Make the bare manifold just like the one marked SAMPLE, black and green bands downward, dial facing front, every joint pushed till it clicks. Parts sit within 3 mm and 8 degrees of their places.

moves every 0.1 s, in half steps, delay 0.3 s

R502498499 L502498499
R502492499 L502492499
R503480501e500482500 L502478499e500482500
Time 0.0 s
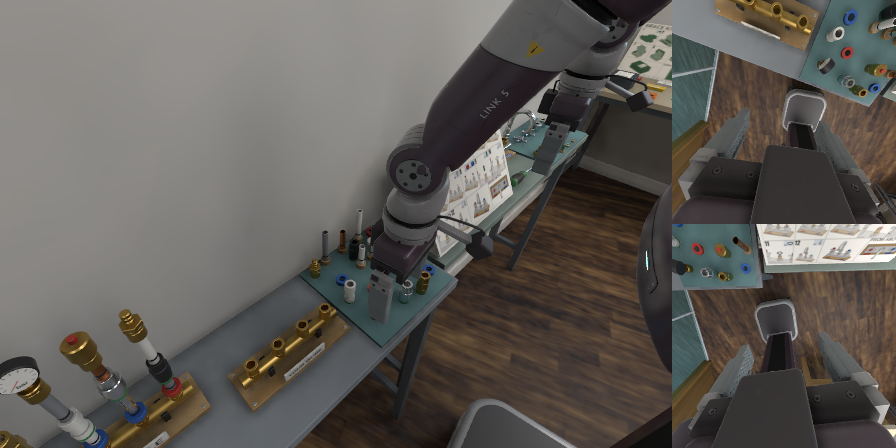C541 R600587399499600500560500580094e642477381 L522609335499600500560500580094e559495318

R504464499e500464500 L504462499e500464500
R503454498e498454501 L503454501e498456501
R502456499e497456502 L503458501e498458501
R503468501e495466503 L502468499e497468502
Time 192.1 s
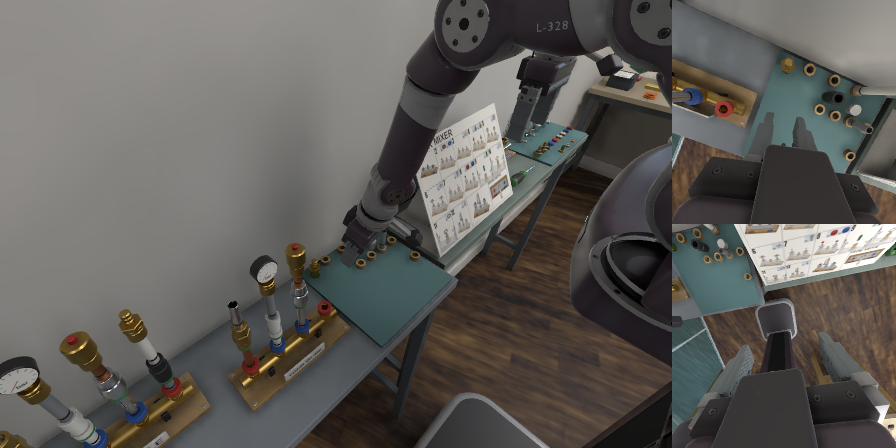C541 R591577410499600500572500569094e629467386 L509640386475596515557502582030e539520356

L532502541496510493500
L525502531497508495500
L521500529498506497500
L520500530498504497500
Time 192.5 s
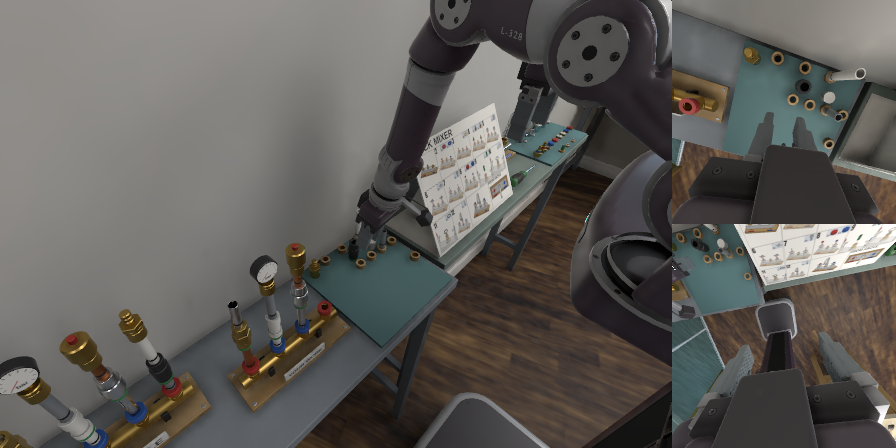C541 R591577410499600500572500569094e629467386 L518640397482598513563501578030e540518370

Re500502500 L520500527497504495500
L519500528498506494500
L531508537497508492500
L541512555497510492500
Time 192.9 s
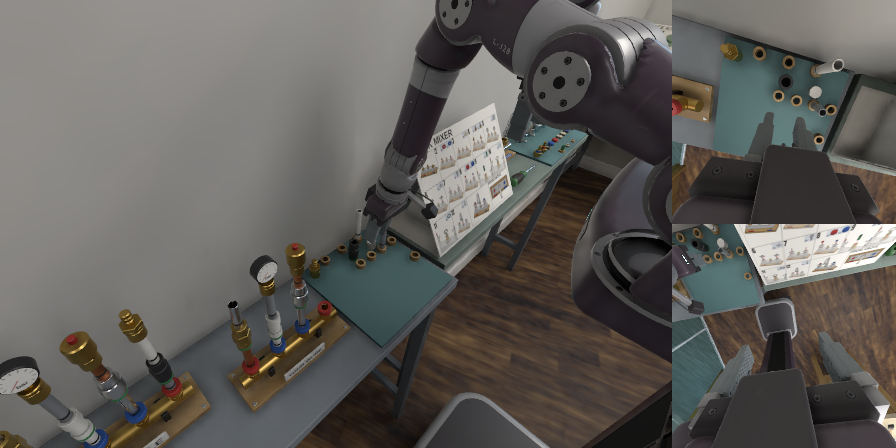C541 R591576410500600500572500569094e629466386 L522640403484598512566501575030e543519375

L542520554495510492500
L530522538497508495500
L516516518
hold
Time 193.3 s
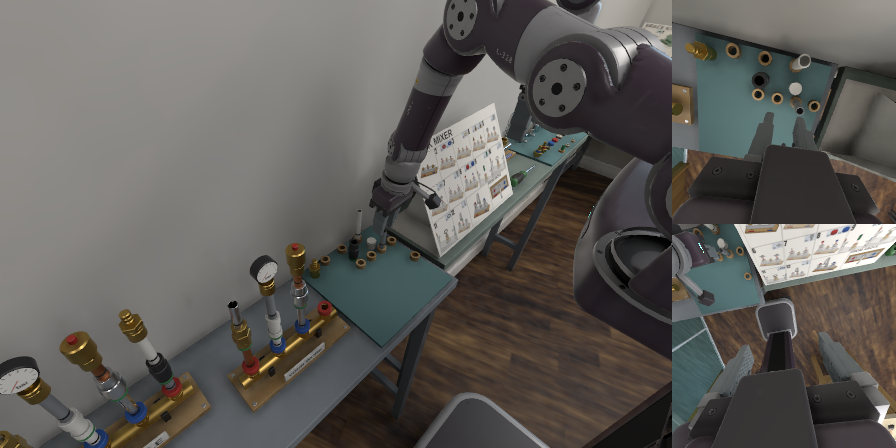C541 R591577410499600500572500569094e629467385 L528643413490599510570500571030e547523378

L501500497502500499500
hold
hold
hold
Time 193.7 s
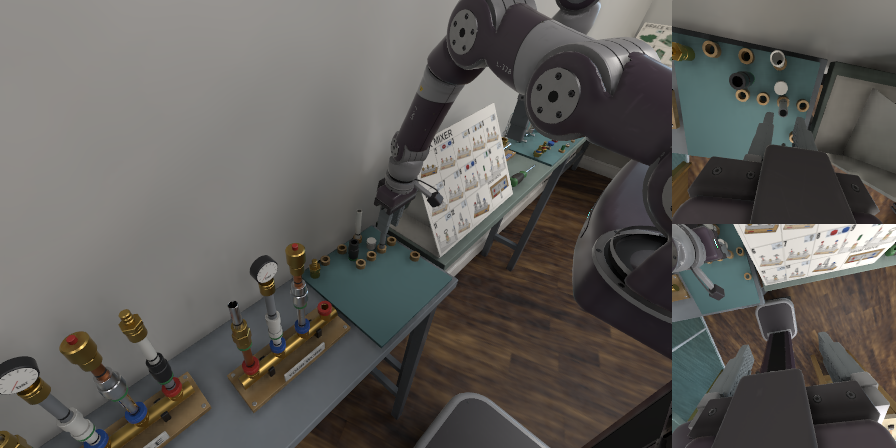C541 R591577410499600500572500569094e629467386 L531646416491599509572500569030e550528380

Re508512495 L499516498
L498532497
L498542497
L499538498501500502500
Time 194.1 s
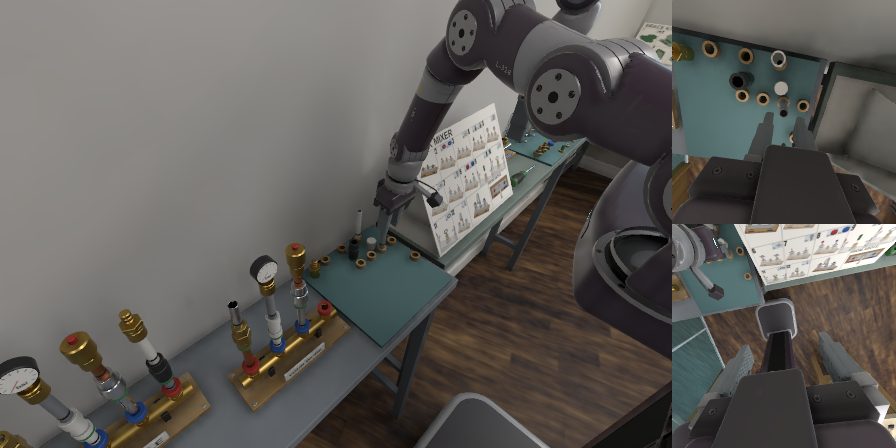C541 R591577410499600500572500569094e629467386 L531646416492599509572499569030e550528380

L501534497
L502522499
L502510499
hold
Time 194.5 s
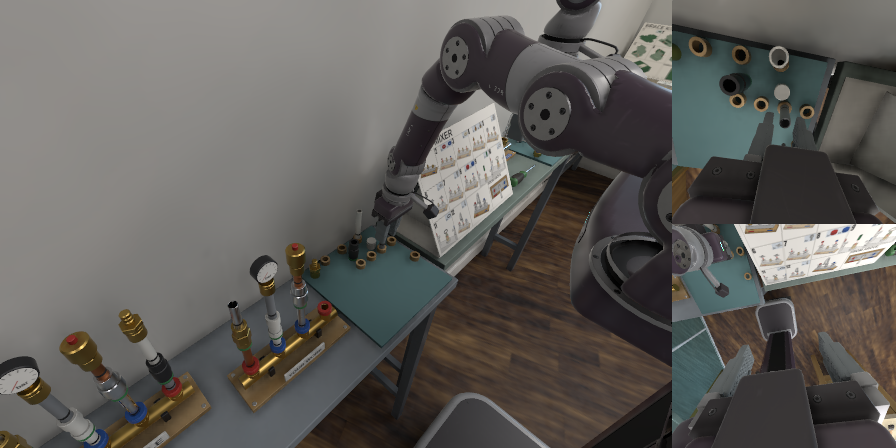C541 R591577410499600500572500569094e631468385 L531655416492599509572500569030e549535381

hold
L499498498500500500470
hold
hold
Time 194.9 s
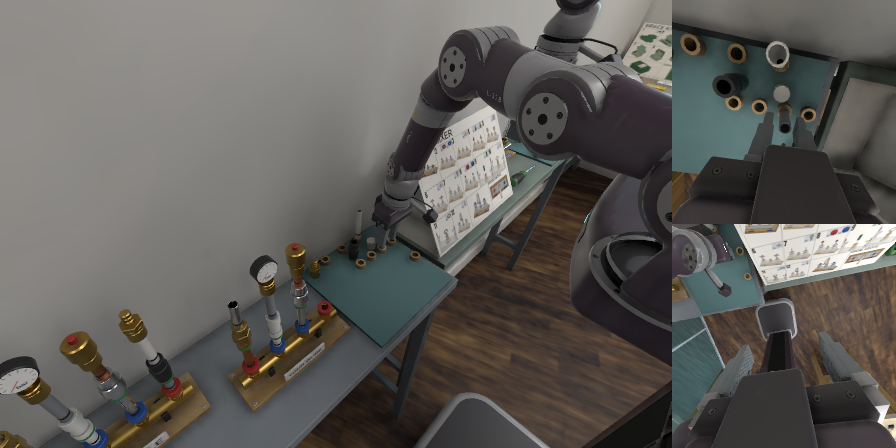C541 R591577410499600500572500569094e631468385 L531657416491599509572500570030e549539381

hold
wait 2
L501474497
L497446492501498502500
L483426470501488502500
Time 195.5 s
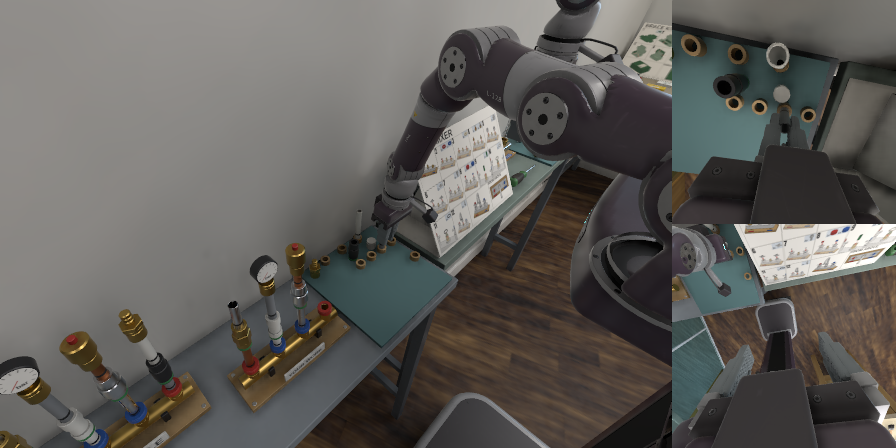C541 R591577410499600500572501569094e631468385 L530657416492599509572500569014e549539381

L468424444500476500500
L455434424499468498500
L446448414497466499500
L441458407497466499500
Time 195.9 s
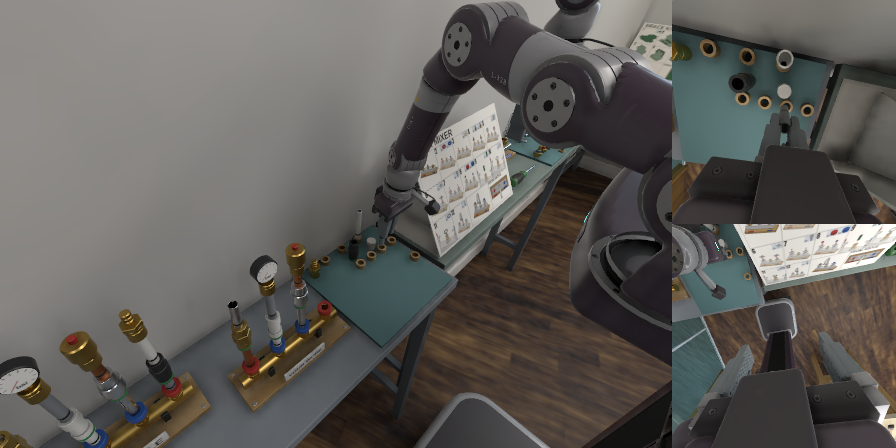C541 R591577410499600500572501569094e631468385 L529648414490599510570500572014e548529380

L440466405497468499500
L439472404498468501500
L441478402498466501500
L440484401500466500500
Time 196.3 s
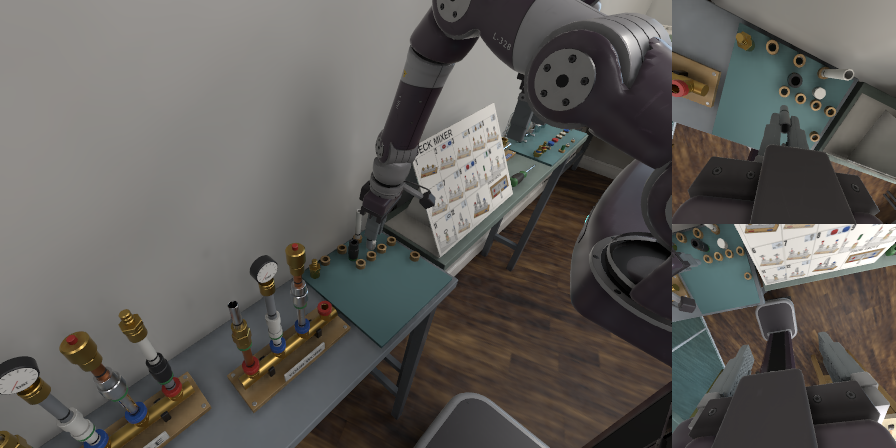C541 R591577410499600500572501569094e631468385 L519637398489599507551499586014e540515371

L438488402500468500500
L442496409498470501500
L449504419498472501500
L463512443498480501500
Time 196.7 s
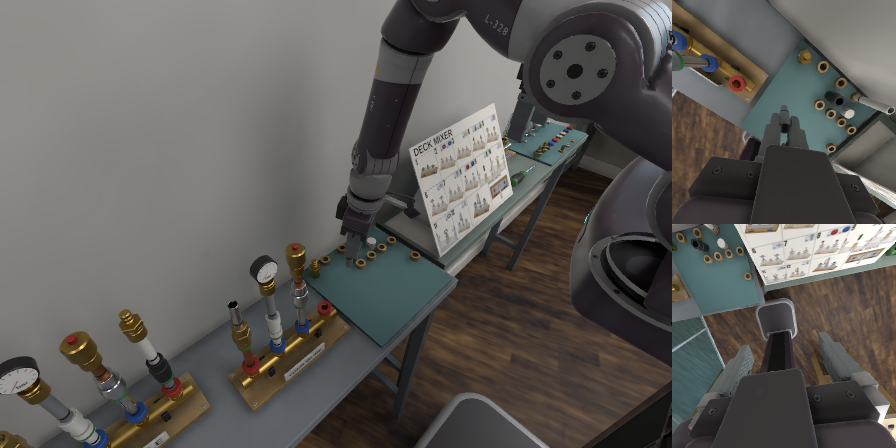C541 R591577410499600500572501569094e631468385 L506632378488599505530499595014e529509359

L478516467498490501500
L490512485
hold
hold
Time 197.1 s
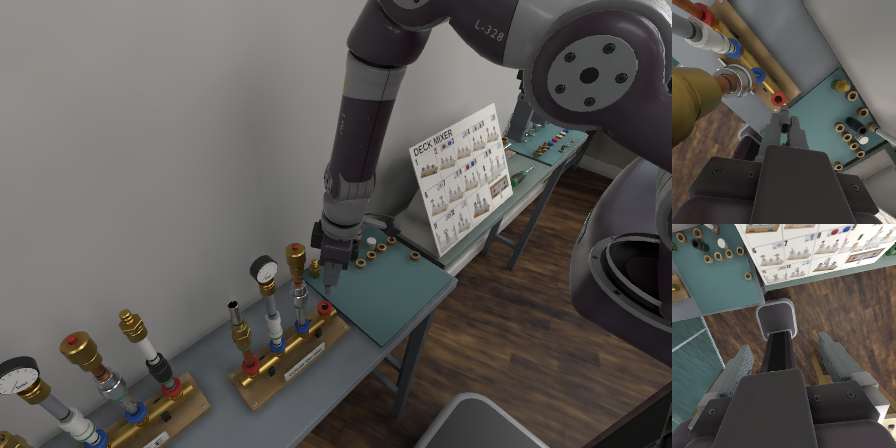C541 R591577410499600500572500569094e631468385 L496633362488599503512499599014e521509349

hold
hold
hold
hold
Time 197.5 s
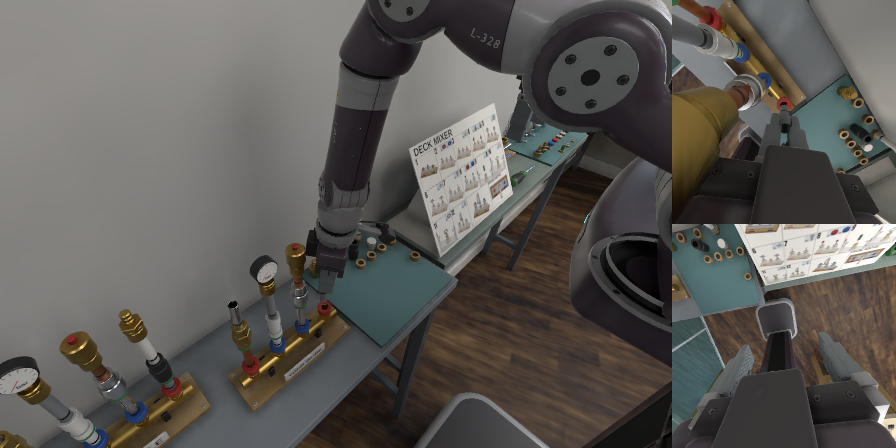C541 R591577410499600500572500569094e631468385 L495635360487599502511499599014e519511348

L504500499
hold
hold
hold
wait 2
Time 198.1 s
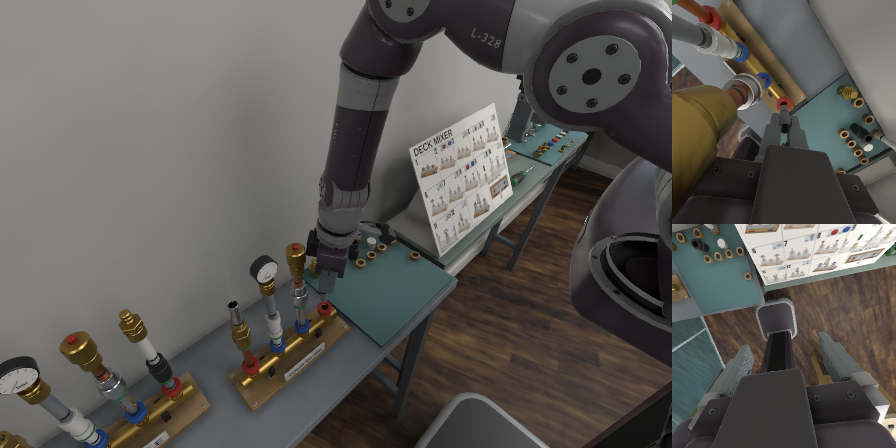C541 R591577410499600500572500569094e631468385 L495635360487599502511499599014e520511348

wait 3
L504508499
L504520499
L503524501500500500500
L502520499
L502514499
L502508499
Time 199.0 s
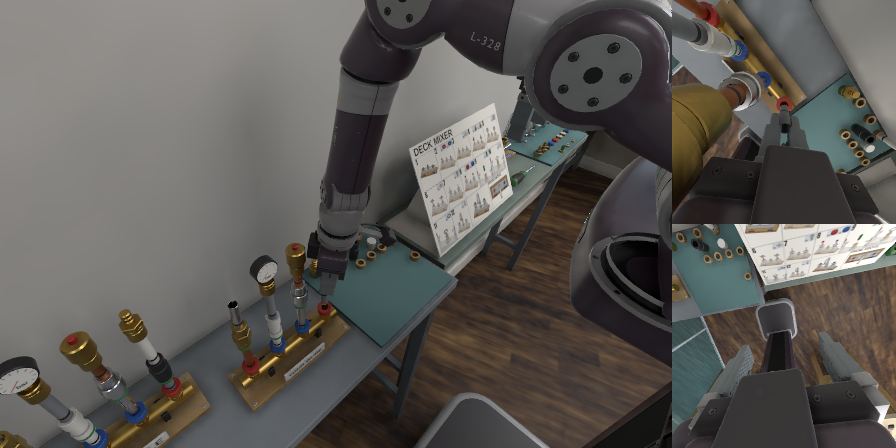C541 R591577410499600500572500569094e631468385 L495637360488599502511499599014e519513348

L503506501
L503506501
L503508498
L502506499
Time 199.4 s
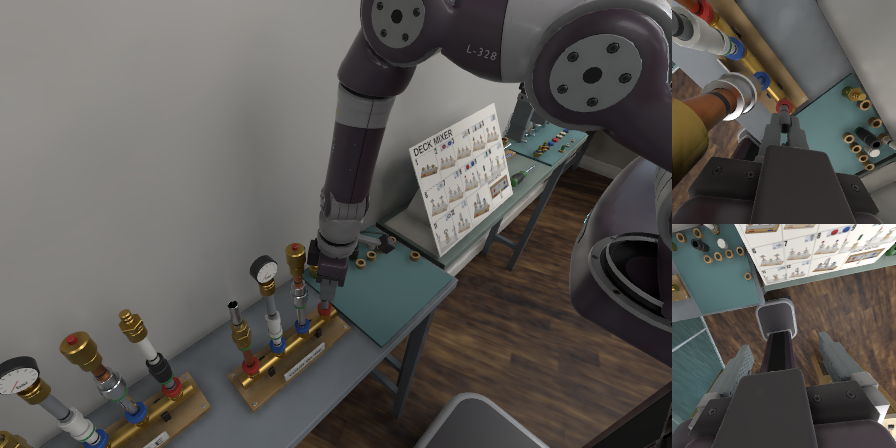C541 R591577410499600500572500569094e631468385 L495641360488599502510499599014e519517348

L502504499
hold
hold
hold
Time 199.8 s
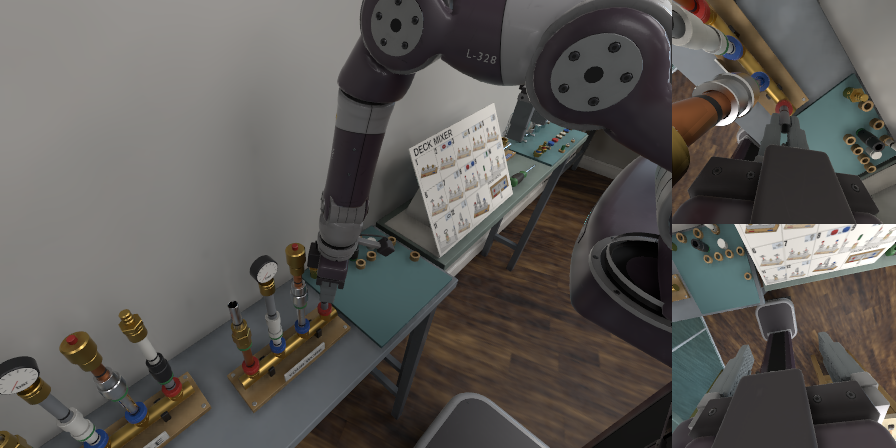C541 R591577410499600500572500569094e631468385 L495643360488599502510499599014e519519348

L503510498
L503522498
L502528499
L503526501
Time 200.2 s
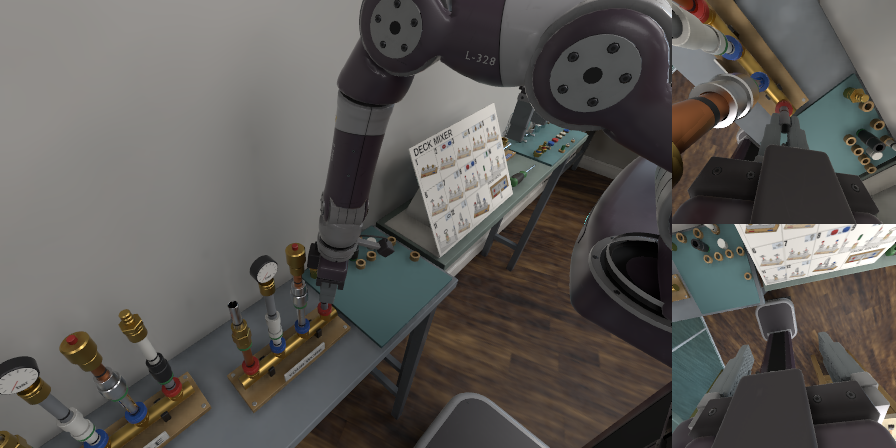C541 R591577410499600500572500569094e631468385 L495643360488599502510499599014e519519348

L503518501
hold
hold
hold
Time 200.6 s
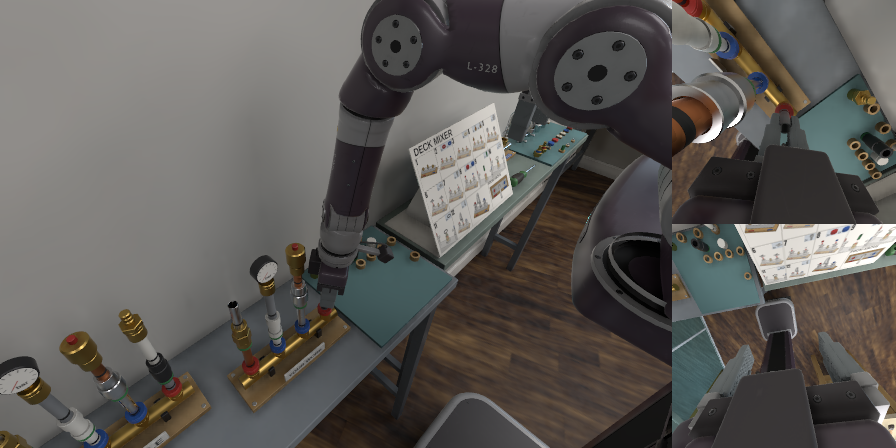C541 R591577410499600500572500569094e631468385 L495647360487599502510500599014e519523349

L502508499
L502500499
L502496499
L502492499
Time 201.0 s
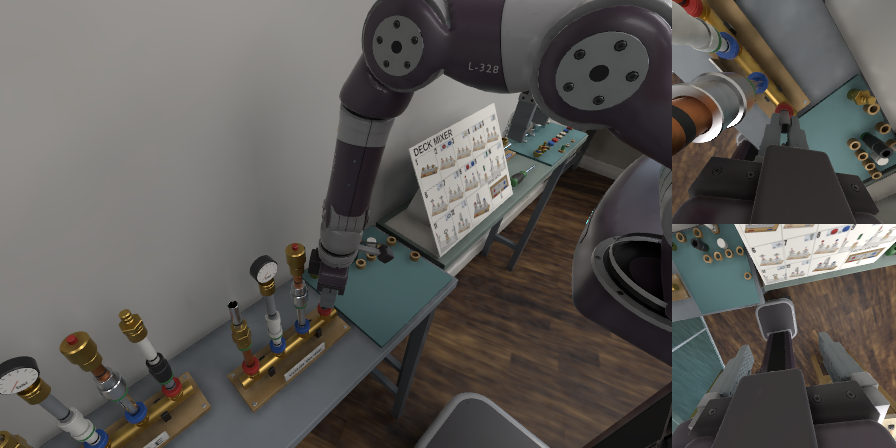C541 R591577410499600500572500569094e630468385 L495647360487599502510500599014e519523349

hold
hold
hold
hold
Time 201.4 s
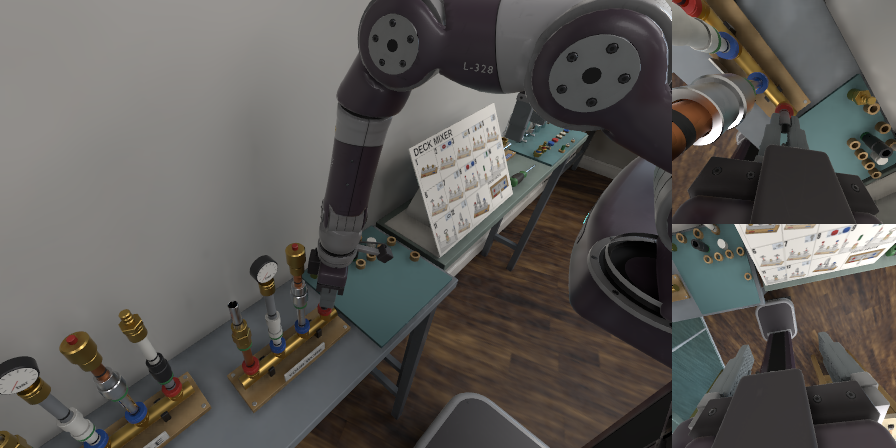C541 R591577410499600500572500569094e631468385 L495647360488599502510500599014e519523349

L503492501500500500513
hold
hold
hold
L503496498
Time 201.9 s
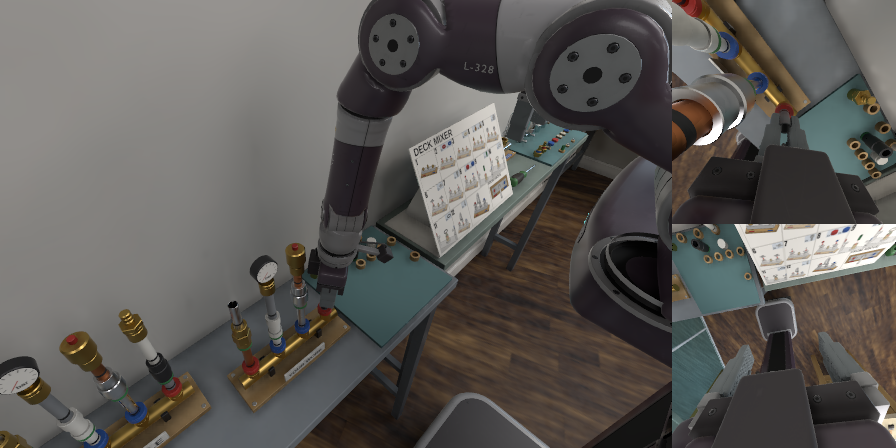C541 R591577410499600500572500569094e631468385 L495647360487599502510499599025e519522349

L503476498
L503454501
L507438514500506500500
L516438532500512500500
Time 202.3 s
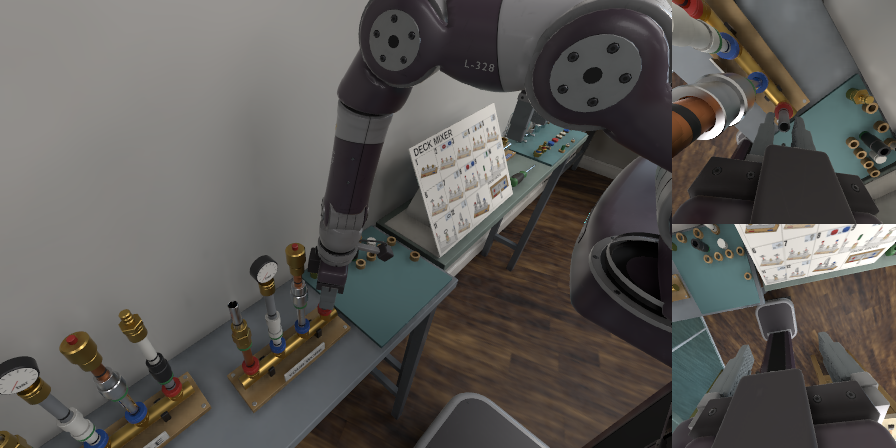C541 R591577410499600500572500569094e631468385 L495646360488599502510500599027e519522349

L527458559500522500500
L534480581499532498513
L538498590499536498500
L537508593500536500500
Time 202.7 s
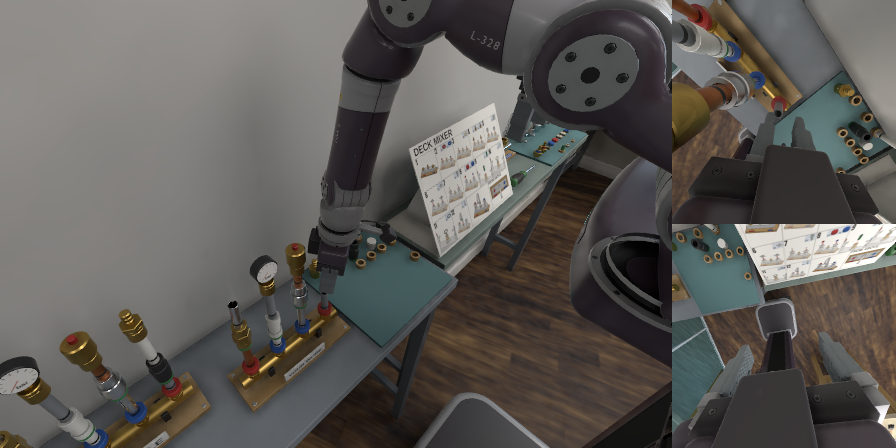C541 R591577410499600500572500569094e631468385 L496635363487599503514499599027e521511350

L536514591502536499500
L535518590502536499500
L534526588502536499500
L532534585503536501500
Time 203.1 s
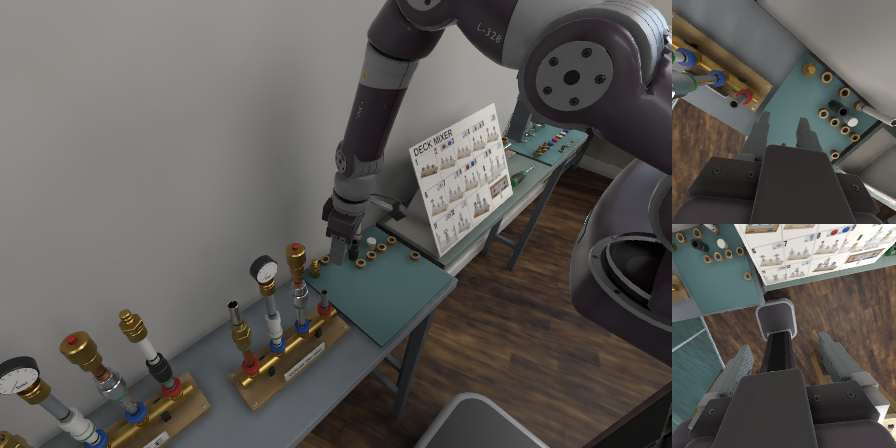C541 R591577410499600500572500569094e631468385 L502633381488599504537500593040e528512360

L528542575503534501500
L524548563503530501500
L516546540501520502500
L509536518501512502500
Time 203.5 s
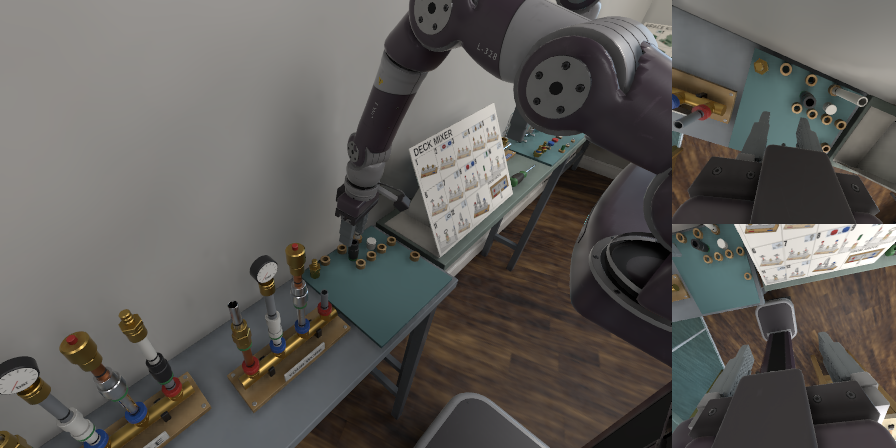C541 R591577410499600500572500569094e631468385 L508638400490599507559500581040e535520369

L503520505
L502506499502502499500
hold
hold
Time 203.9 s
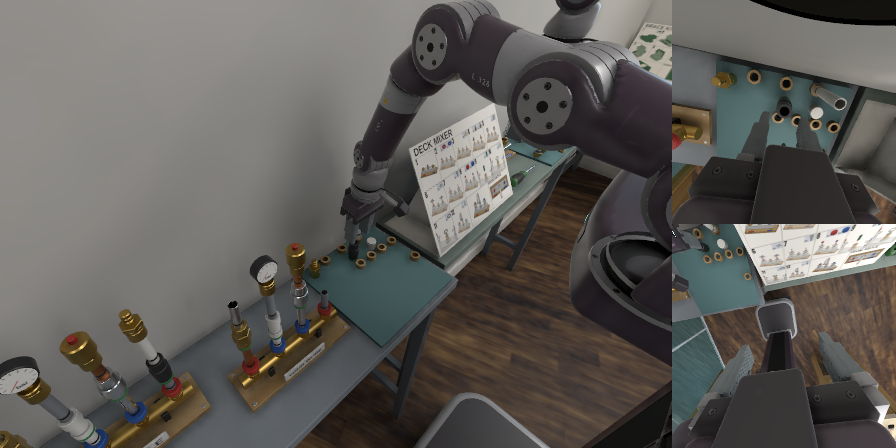C541 R591577410499600500572500569094e631468385 L512648409491599509571501570040e538531374

hold
L500512500
L499524498
L498532497
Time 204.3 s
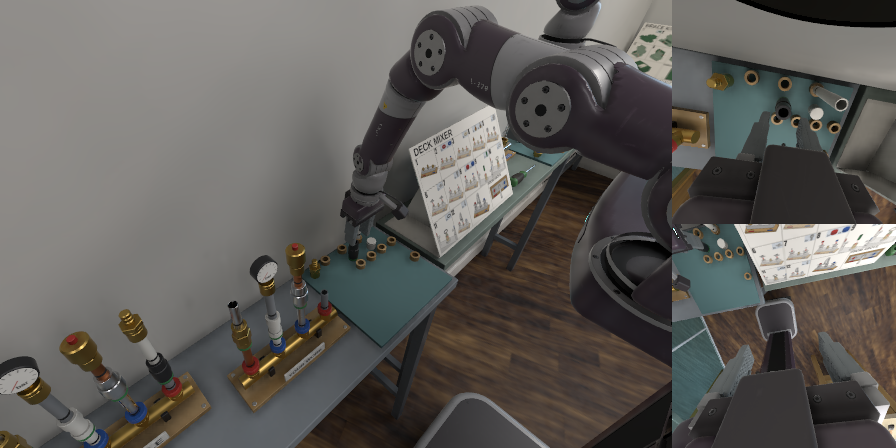C541 R591577410499600500572500569094e631468385 L512649409491599509572500570040e537532374

L501532497
L501526497
L502516499
L502506499
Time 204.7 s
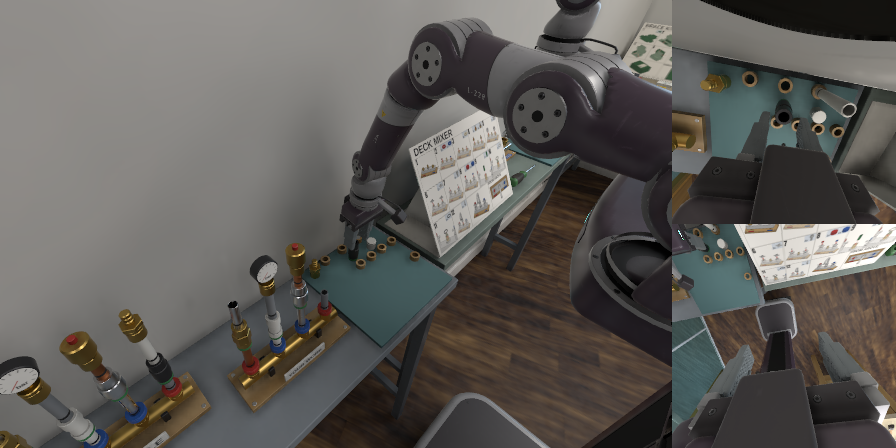C541 R591577410499600500572500569094e631468385 L511653409491599509572500570040e537536374

hold
hold
L501498497501500502460
hold
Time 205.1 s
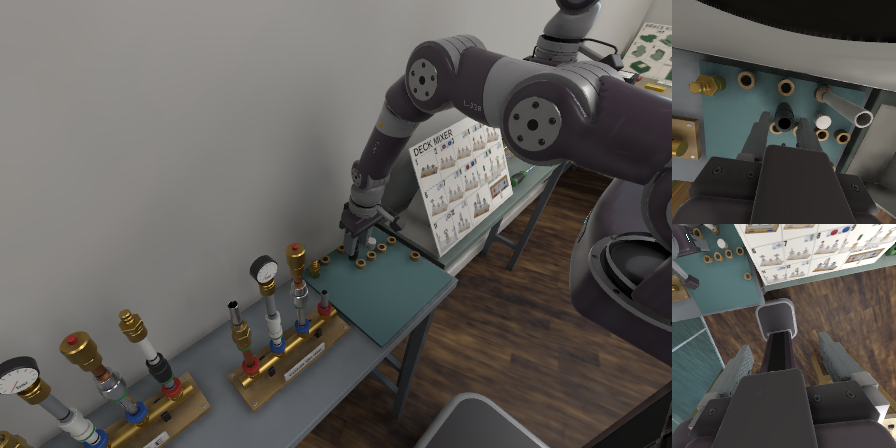C541 R591577410499600500572500569094e631468385 L511657409491599509572500570040e537540374

L502498499500500500500
L502498499
hold
hold
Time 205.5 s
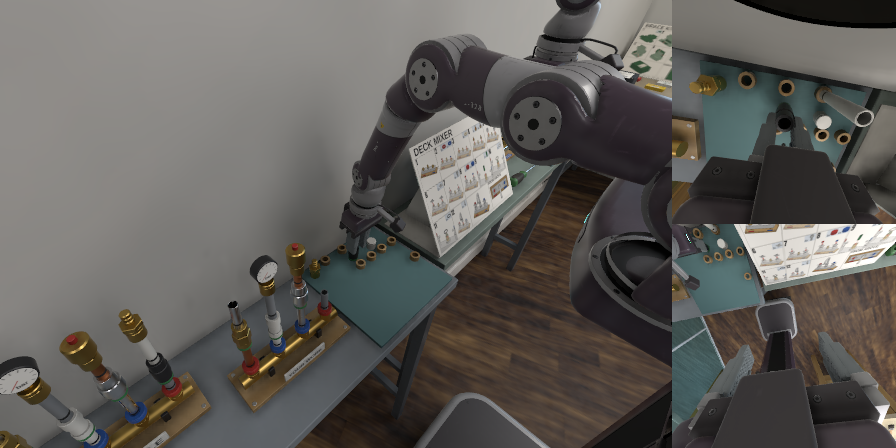C541 R591577410499600500572500569094e631468385 L511657409491599510572500570024e537540374

hold
L501476497
L501450497
L498424489500490500500
L494412476500480500500
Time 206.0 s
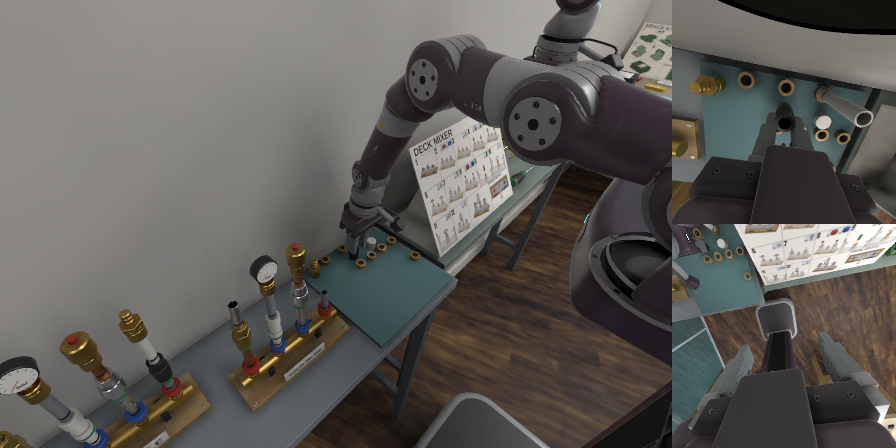C541 R591577410499600500572500569094e631468385 L511657409491599509572500570024e537540374

L486410454499472498500
L480418437499468498500
L474432424497466499500
L470440414497464499500
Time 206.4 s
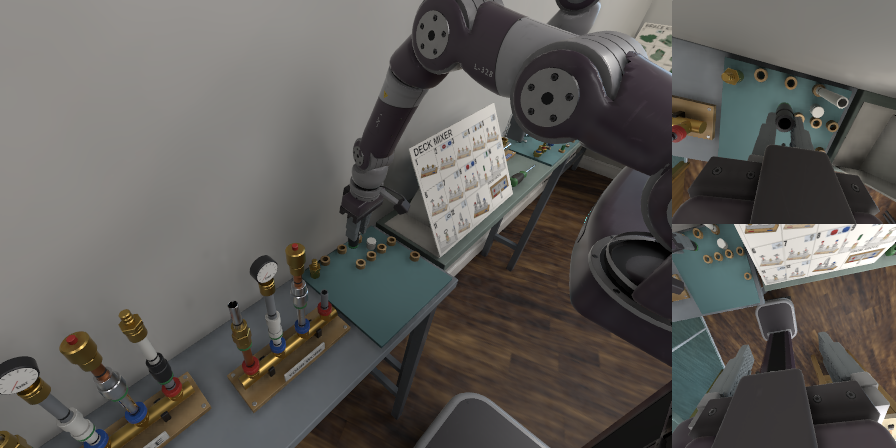C541 R591577410499600500572501569094e631468385 L510641406490599510565499576024e537526372

L469448408497464499500
L468456404500464500500
L469464401500464500500
L469472401498466501500
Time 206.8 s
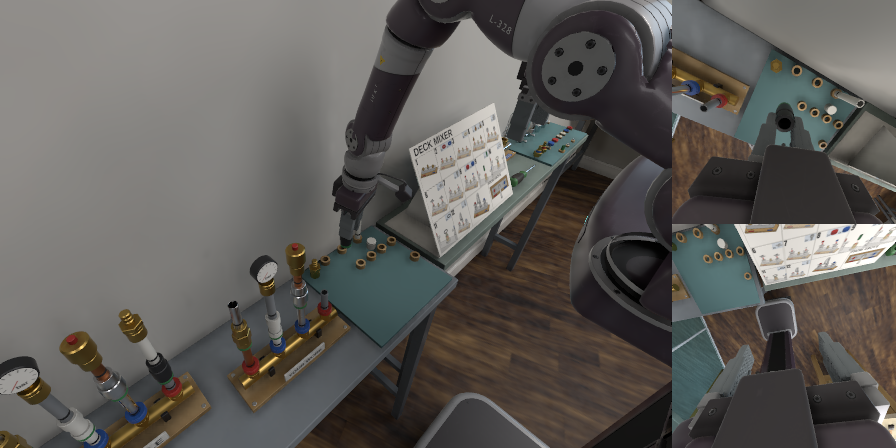C541 R591577410499600500572501569094e631468385 L505628390489599507545499589024e534510364

L470484407497468499500
L473494419497472499500
L482506443498482501500
L490514466498490501500
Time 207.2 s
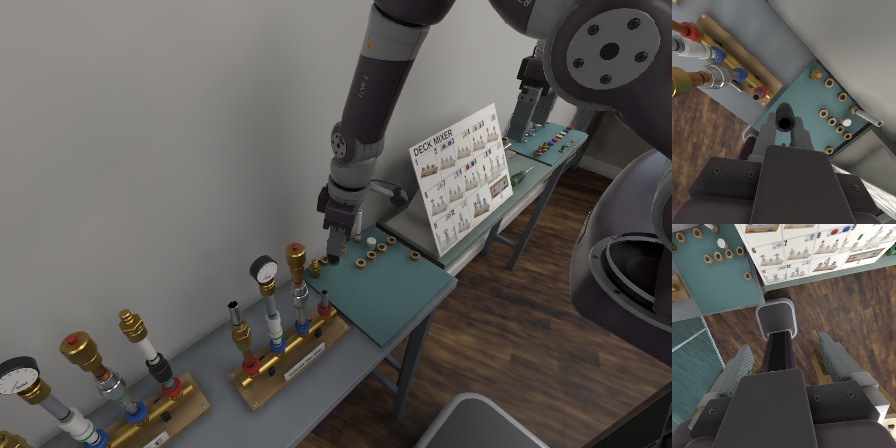C541 R591577410499600500572501569094e631468385 L499621370487599504522499597024e529501352

L496510486
hold
L503498498
L503498498
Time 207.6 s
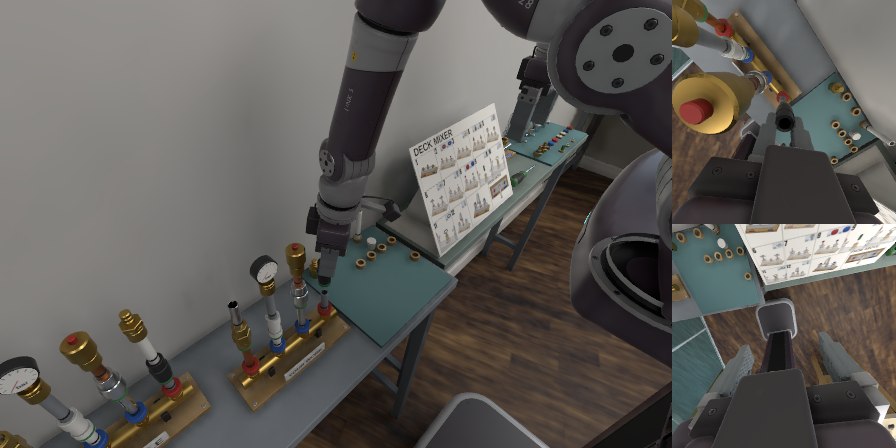C541 R591577410499600500572500569094e631468385 L495623360487599502510500599024e524501345

hold
hold
hold
hold
hold
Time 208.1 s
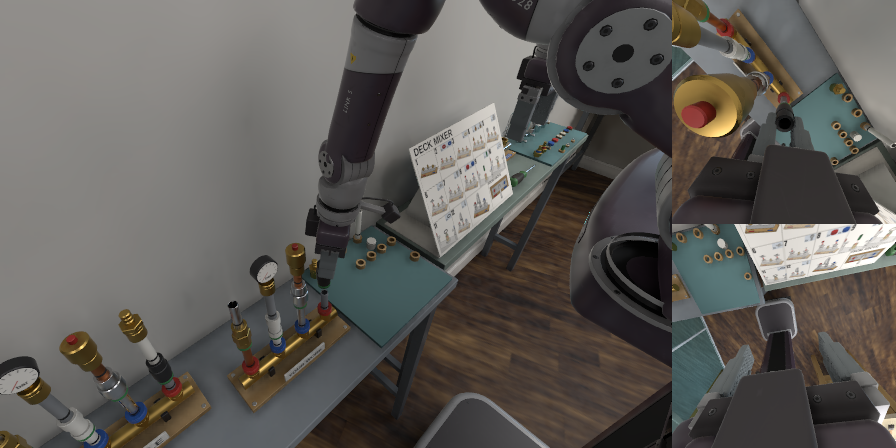C541 R591577410499600500572500569094e631468385 L495623360487599502510500599024e524501345

L503510498
L503522498
L502524499
L501518502
L503514501
L502510499
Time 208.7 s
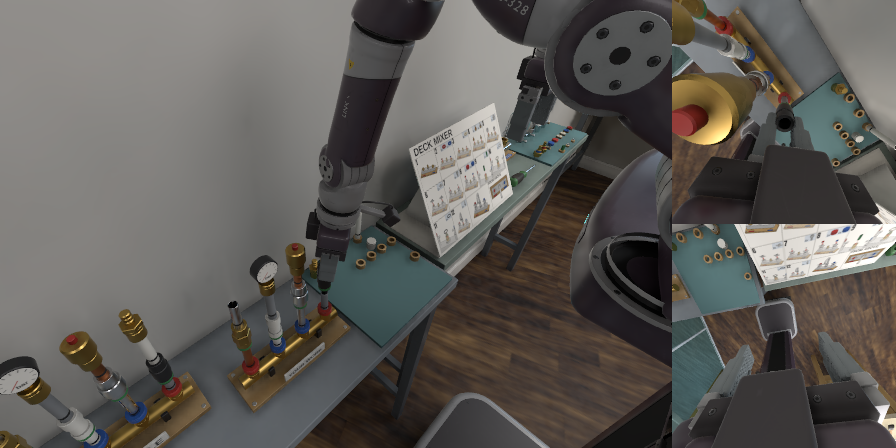C541 R591577410499600500572500569094e631468385 L495626360487599501510500599024e523503346

L503508498
L503506498
L502506499
L502506499
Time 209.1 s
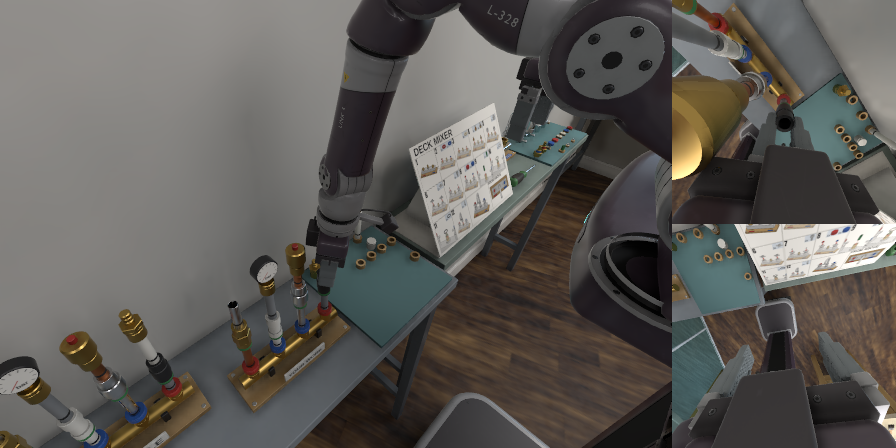C541 R591577410499600500572500569094e631468385 L495629360487599502510500599024e522506346

L502504499
hold
hold
hold
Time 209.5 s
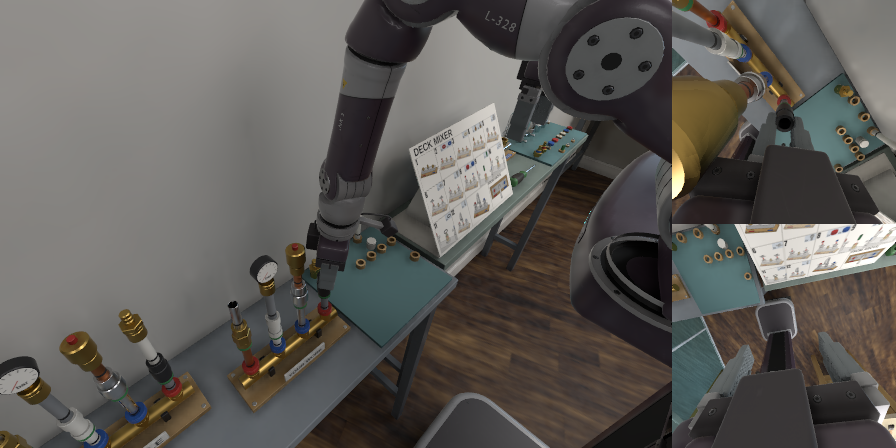C541 R591577410499600500572500569094e631468385 L495631360487599502510500599024e521508347

L503510501
L503524501
L502528499
L502526499
L503526498
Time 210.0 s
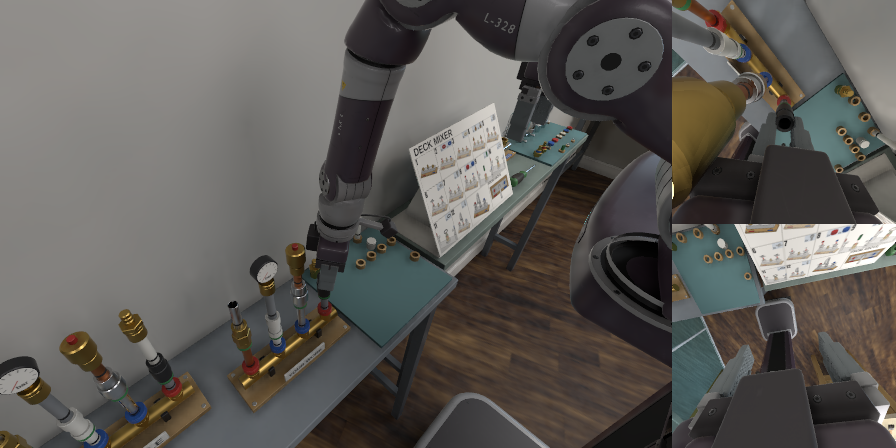C541 R591577410499600500572500569094e631468385 L495632360487599502510500599024e521509347

hold
hold
L502510499
L502500499
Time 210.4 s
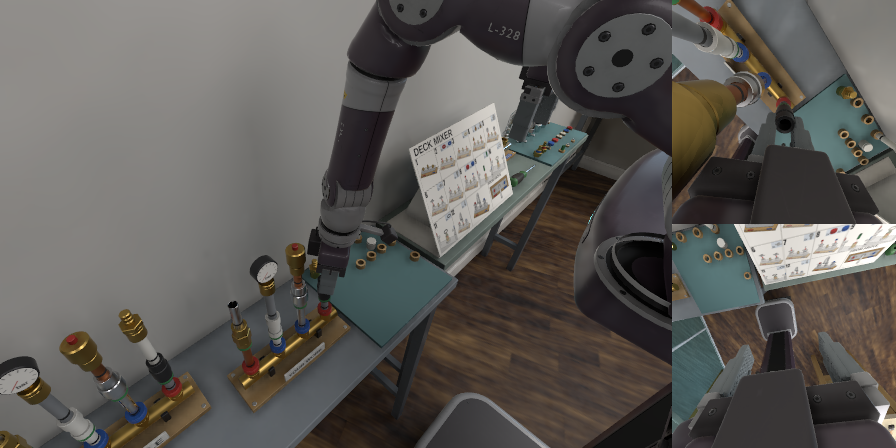C541 R592577410499600500572501569094e630468385 L495635360486599502511500599024e521512347

L503494498
L503492498
hold
hold
